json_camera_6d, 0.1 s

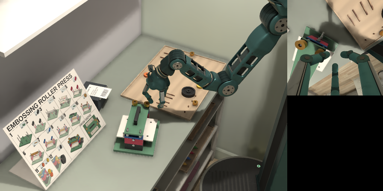R 59 26 1762, -1 76 64, 98 12 -13, 35, tips 0 -25 153, 22 13 152, -22 13 152. Base. Camera 1303, 1 -76 -65
{"arm": {"position": [0.059, 0.026, 1.762], "rotation": [0.178, -0.633, 0.754, 0.984, 0.123, -0.129], "gripper": 0.035, "thumb": [0.000, -0.025, 0.153], "index": [0.022, 0.013, 0.152], "middle": [-0.022, 0.013, 0.152]}, "base": [0.000, 0.000, 0.000]}

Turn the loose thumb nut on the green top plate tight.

{"arm": {"position": [0.049, 0.039, 1.746], "rotation": [0.174, -0.633, 0.755, 0.985, 0.120, -0.126], "gripper": 0.035, "thumb": [0.000, -0.026, 0.153], "index": [0.022, 0.013, 0.152], "middle": [-0.023, 0.013, 0.152]}, "base": [0.000, 0.000, 0.001]}
